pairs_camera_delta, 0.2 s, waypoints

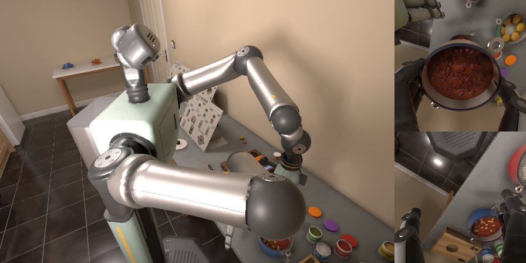R 136 353 787, 6 83 55, 41 -52 75, 126, tips 0 -76 145, 23 74 147, 0 74 147, -23 74 146. L 291 223 720, 7 84 54, 76 -39 51, 115, tips 0 67 145, 23 -61 147, 0 -65 147, -23 -61 147. Base. Camera 1665, -7 -83 -55

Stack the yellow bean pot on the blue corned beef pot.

R: position x=+0 y=+0 z=+0 rotation rx=+0.0 ry=+0.6 rz=+0.0 thumb thumb_x=+0 thumb_y=+0 thumb_z=+1 index index_x=+0 index_y=+0 index_z=+0 middle middle_x=+0 middle_y=+0 middle_z=+0 ring ring_x=+0 ring_y=+0 ring_z=+0 | L: position x=+3 y=+26 z=+21 rotation rx=-0.2 ry=-1.4 rz=-0.9 grip=-15 thumb thumb_x=+0 thumb_y=-38 thumb_z=+2 index index_x=+0 index_y=+20 index_z=+1 middle middle_x=+0 middle_y=+24 middle_z=+3 ring ring_x=+0 ring_y=+25 ring_z=+2 | base forward=+0 left=-1 turn_left=+0.0
